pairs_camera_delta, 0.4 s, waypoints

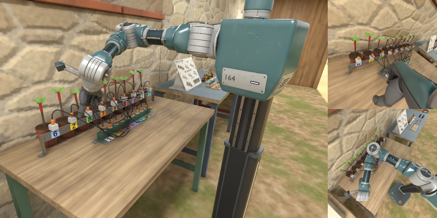R -314 6 770, -35 88 31, -14 -38 92, 42, tips 15 8 124, 15 85 125, 6 43 74, -10 40 66, -22 39 59. Base. Camera 558, 6 -93 -37

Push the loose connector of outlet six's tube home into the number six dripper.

position x=+85 y=+18 z=-39 rotation rx=-0.6 ry=-4.7 rz=+4.5 grip=-1 thumb thumb_x=+0 thumb_y=+1 thumb_z=+0 index index_x=+0 index_y=+0 index_z=+0 middle middle_x=+0 middle_y=+0 middle_z=+0 ring ring_x=+0 ring_y=+0 ring_z=-1 little little_x=+1 little_y=+0 little_z=-1 | base forward=+0 left=+0 turn_left=+0.0
